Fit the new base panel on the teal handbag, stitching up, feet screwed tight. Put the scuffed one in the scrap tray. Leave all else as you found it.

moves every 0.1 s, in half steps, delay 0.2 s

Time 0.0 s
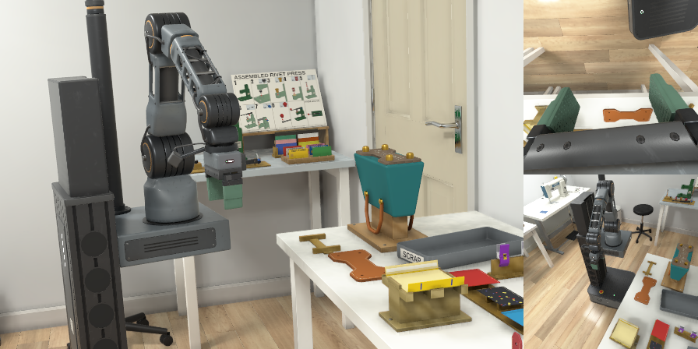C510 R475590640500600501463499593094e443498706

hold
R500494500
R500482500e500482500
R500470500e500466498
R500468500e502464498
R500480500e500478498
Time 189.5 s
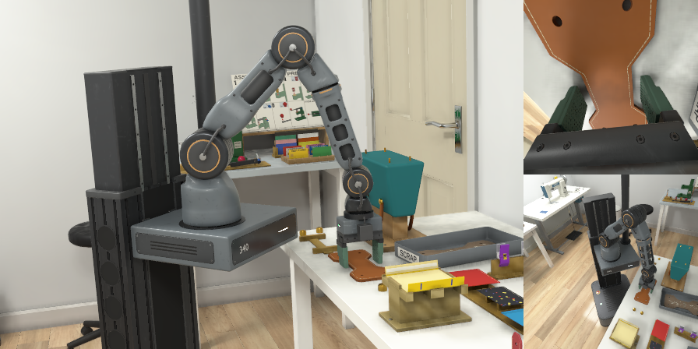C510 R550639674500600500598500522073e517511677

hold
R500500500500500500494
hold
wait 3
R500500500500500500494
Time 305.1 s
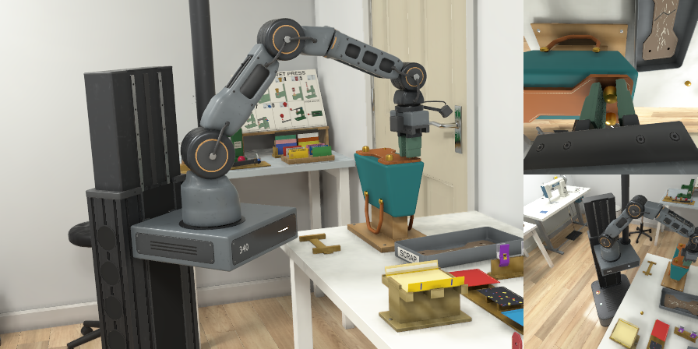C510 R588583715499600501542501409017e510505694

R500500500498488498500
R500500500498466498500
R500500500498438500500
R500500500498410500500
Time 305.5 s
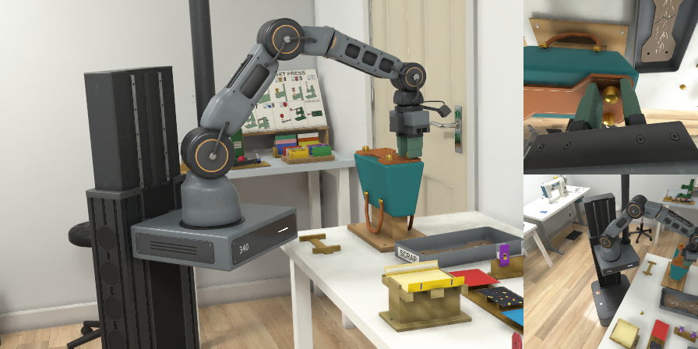C510 R588583715500600500549500413024e510505694

R500500500500392500500
R500500498500384500500
R500500498498380500500
R500500500498380500500
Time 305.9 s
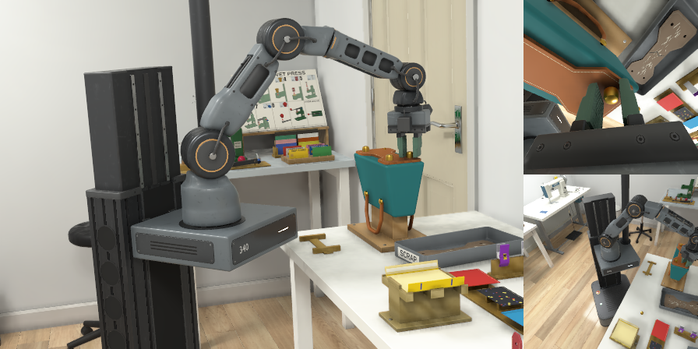C510 R588583715500600500594500465024e510505694

R500498500498382502500
R500498500498382502500
R500500500500382500500
R500500500500380500500
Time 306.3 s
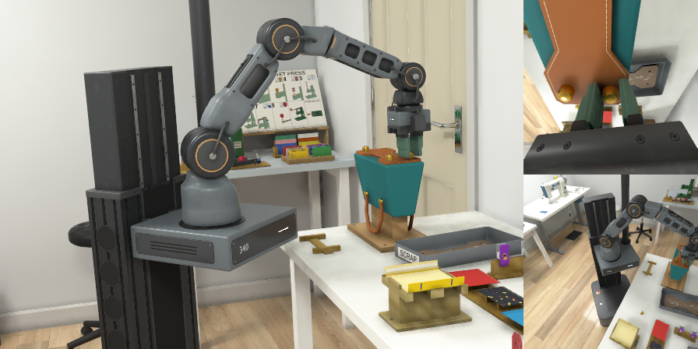C510 R588583715500600500586500551024e510505694

R500500498498380500500
R500500500498382500500
R500500500498382502500
R500500500498380502500
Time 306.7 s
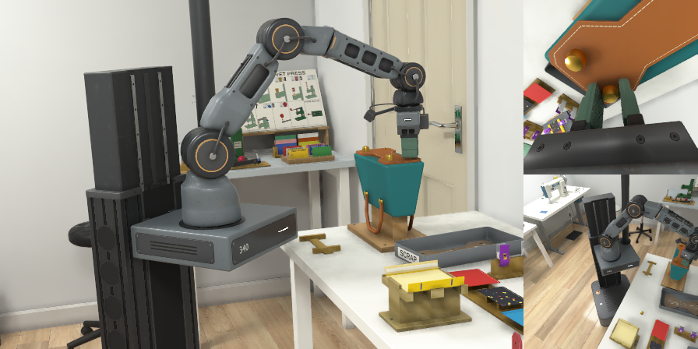C510 R588583715500600500513500599024e510505694

R500500500500380500500
R500500500500382500500
R500500498498382500500
R500500500498380500500
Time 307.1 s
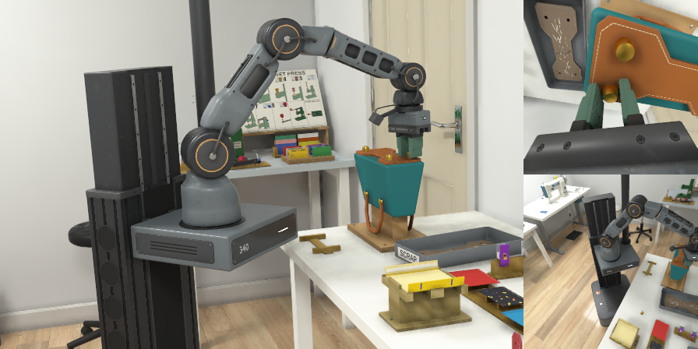C510 R588583715500600500423500564024e510505694

R498500500498380500500
R500498500498382500500
R500500500498382502500
R500500500498380502500
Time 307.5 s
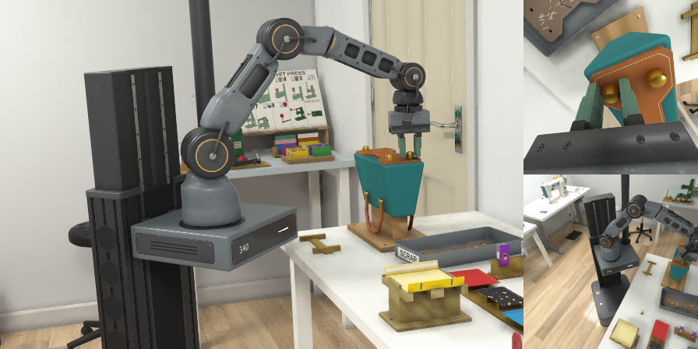C510 R588583715500600500402500481024e510505694

R500500500500380500500
R500500500500382500500
R500500498498384500500
R500500500498400500500
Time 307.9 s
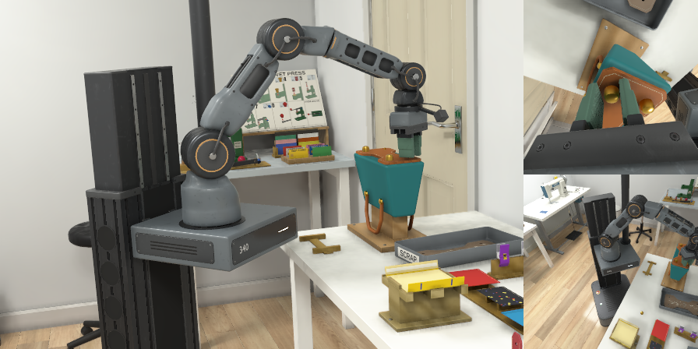C510 R588583715500600500454500411024e510505694

R500500500500424500500
R500500500500456500500
hold
hold
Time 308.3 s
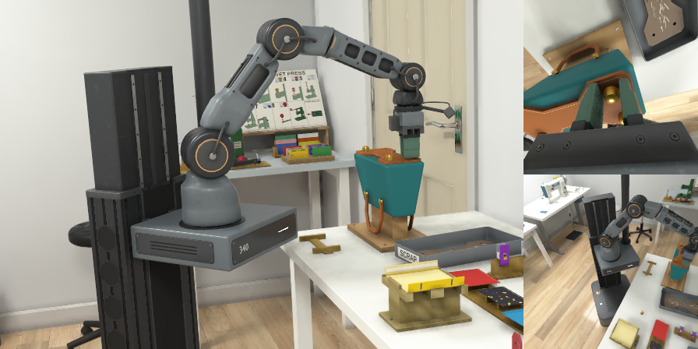C510 R588583715500600500508500400024e510505694

hold
R500498498500504500475
R500498498500506500500
R500498500500508500500
R500500500500512500500
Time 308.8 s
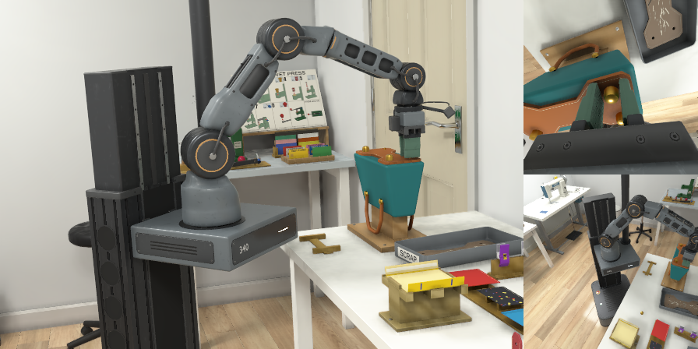C510 R588583715500600500509500400024e510505694

R500500500500534500500
R500500500502560500500
R500500500502588500500
R500500500502610500500
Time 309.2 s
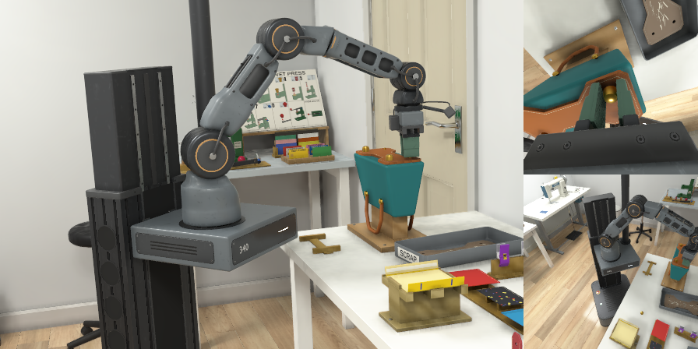C510 R588583715500600500489500401017e510505694

R500500500502618500500
R500500500502618498500
R500500502502618498500
R500500502502620498500
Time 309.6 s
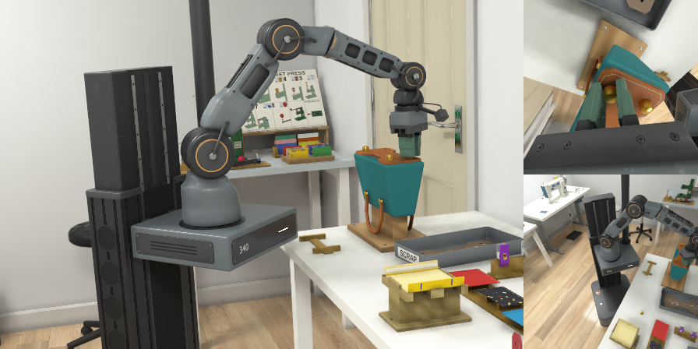C510 R588583715499600499421499439017e510505694

R500500502502620498500
R500500502502620496500
R500502502502618496500
R502502502502618496500
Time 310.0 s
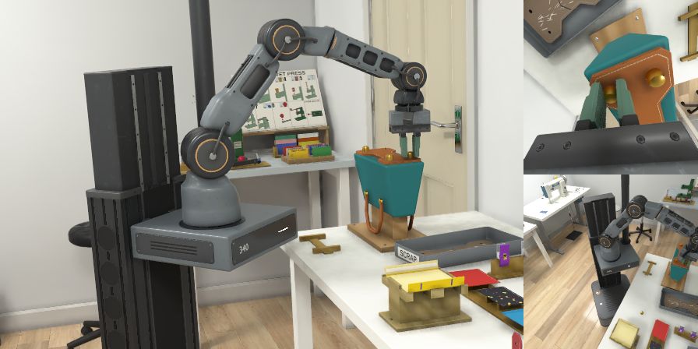C510 R588583715499600499403499524017e510506694

R502502502502620496500
R502502500500620496500
R502502500500618498500
R502502500500618498500
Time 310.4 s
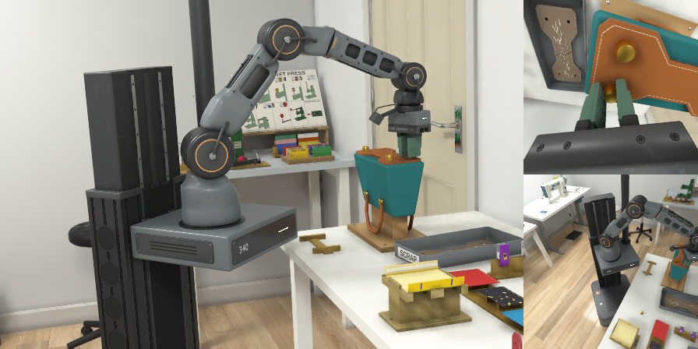C510 R587583715499600500448499586017e510505694

R502502500500618498500
R502502500500620498500
R502502500500620498500
R502502500500618498500
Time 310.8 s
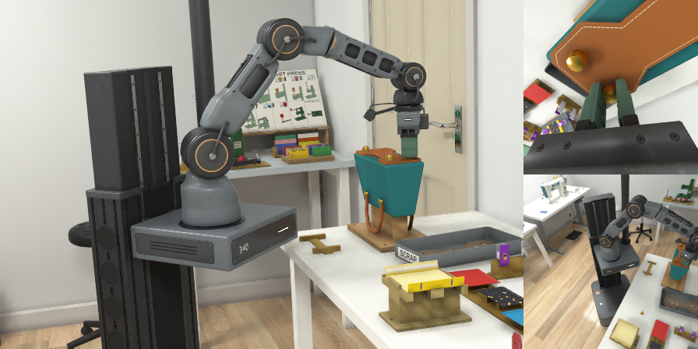C510 R587583715499600500545500590017e510505694

R502502500500618498500
R502502500500620498500
R500502500500620498500
R500502500500620498500
